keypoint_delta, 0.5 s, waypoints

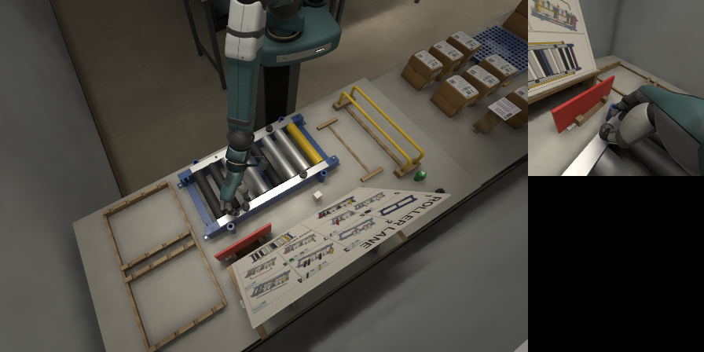R -96 808 286, 30 91 -28, -72 2 -69, 25, tips 21 33 121, 21 73 125, 3 74 120. Base. Camera 902, -3 90 44, 100 3 0

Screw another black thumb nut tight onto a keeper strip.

R536500469446519619449521515t504456502i500500500m500500500 B500500503
